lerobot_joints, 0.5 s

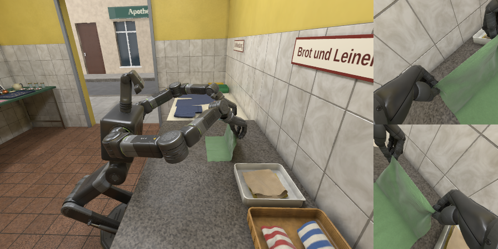R joints 116 34 -88 83 -102 63 -143, 658 -112 147, 12 9 -99, 94 29 14, 0, tips 13 47 123, 21 52 126, 3 53 126, -13 47 121, -28 49 109. L joints 122 32 -101 74 92 -53 30, 685 121 145, 10 -14 -99, -94 30 -14, 0, tips 14 -45 123, 22 -51 126, 3 -48 125, -12 -46 122, -28 -49 110. Torso joints 173. Base. Camera 378 -970 604, 2 91 -41, 100 -3 -3
{"right_j1.pos": 115.7, "right_j2.pos": 34.0, "right_j3.pos": -87.9, "right_j4.pos": 82.8, "right_j5.pos": -101.9, "right_j6.pos": 62.7, "right_j7.pos": -142.9, "right_grip.pos": 0, "right_thumb_x.pos": 12.7, "right_thumb_y.pos": 47.0, "right_thumb_z.pos": 123.2, "right_index_x.pos": 21.4, "right_index_y.pos": 52.4, "right_index_z.pos": 126.1, "right_middle_x.pos": 2.8, "right_middle_y.pos": 53.0, "right_middle_z.pos": 126.0, "right_ring_x.pos": -12.8, "right_ring_y.pos": 46.7, "right_ring_z.pos": 121.4, "right_little_x.pos": -27.9, "right_little_y.pos": 49.2, "right_little_z.pos": 109.3, "left_j1.pos": 122.0, "left_j2.pos": 31.8, "left_j3.pos": -100.8, "left_j4.pos": 74.3, "left_j5.pos": 91.9, "left_j6.pos": -52.7, "left_j7.pos": 30.2, "left_grip.pos": 0, "left_thumb_x.pos": 14.2, "left_thumb_y.pos": -44.9, "left_thumb_z.pos": 123.4, "left_index_x.pos": 22.0, "left_index_y.pos": -50.9, "left_index_z.pos": 125.8, "left_middle_x.pos": 3.0, "left_middle_y.pos": -48.4, "left_middle_z.pos": 125.3, "left_ring_x.pos": -12.1, "left_ring_y.pos": -46.4, "left_ring_z.pos": 121.5, "left_little_x.pos": -27.9, "left_little_y.pos": -49.1, "left_little_z.pos": 109.6, "t1.pos": 172.8, "forward.pos": 0.0, "left.pos": 0.0, "turn_left.pos": 0.0}

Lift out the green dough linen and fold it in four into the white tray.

{"right_j1.pos": 115.1, "right_j2.pos": 39.6, "right_j3.pos": -90.6, "right_j4.pos": 95.4, "right_j5.pos": -108.8, "right_j6.pos": 59.2, "right_j7.pos": -133.3, "right_grip.pos": 0, "right_thumb_x.pos": 19.5, "right_thumb_y.pos": 78.3, "right_thumb_z.pos": 105.5, "right_index_x.pos": 19.0, "right_index_y.pos": 31.3, "right_index_z.pos": 116.0, "right_middle_x.pos": 4.6, "right_middle_y.pos": 41.6, "right_middle_z.pos": 120.2, "right_ring_x.pos": -12.8, "right_ring_y.pos": 47.4, "right_ring_z.pos": 121.2, "right_little_x.pos": -27.6, "right_little_y.pos": 49.5, "right_little_z.pos": 109.3, "left_j1.pos": 123.7, "left_j2.pos": 37.7, "left_j3.pos": -105.2, "left_j4.pos": 88.0, "left_j5.pos": 82.7, "left_j6.pos": -46.6, "left_j7.pos": 42.7, "left_grip.pos": 0, "left_thumb_x.pos": 19.5, "left_thumb_y.pos": -76.5, "left_thumb_z.pos": 105.3, "left_index_x.pos": 18.4, "left_index_y.pos": -28.9, "left_index_z.pos": 114.9, "left_middle_x.pos": 5.0, "left_middle_y.pos": -38.5, "left_middle_z.pos": 120.3, "left_ring_x.pos": -12.1, "left_ring_y.pos": -46.4, "left_ring_z.pos": 121.6, "left_little_x.pos": -27.9, "left_little_y.pos": -49.1, "left_little_z.pos": 109.6, "t1.pos": 171.6, "forward.pos": 0.0, "left.pos": 0.0, "turn_left.pos": 0.0}
